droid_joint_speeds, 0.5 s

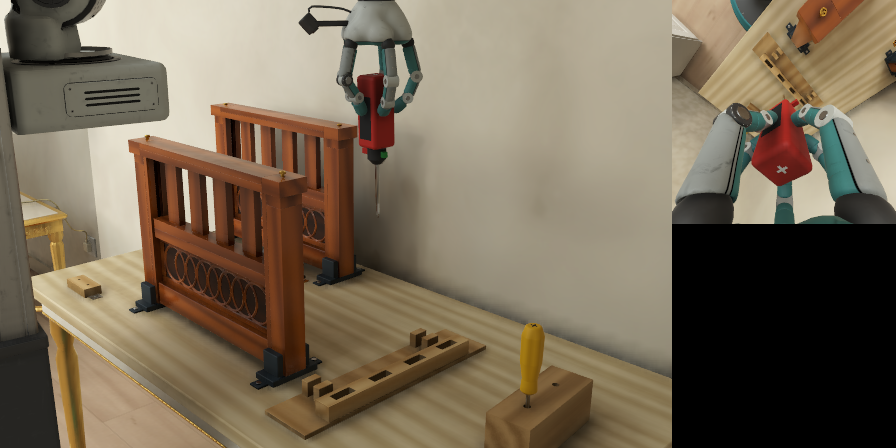R joints 25 14 121 0 44 -29, 456 -185 480, 0 0 -100, 100 6 0, 41, tips 0 -26 146, 24 -7 146, 16 25 146, -16 25 145, -27 -8 145. Torso joints 892. Base. Camera -218 -1112 650, 52 80 -30, 84 -55 -1

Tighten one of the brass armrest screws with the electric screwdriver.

[-0.27, -0.65, 0.37, 0.01, 0.28, 0.41, 0.84, 0.000, 0.002, -0.002, 0.000, 0.000, 0.000, 0.002, -0.002, 0.000, -0.002, 0.000, 0.002, 0.000, 0.000, 0.000, 0.000, 0.000, 0.000, 0.000]
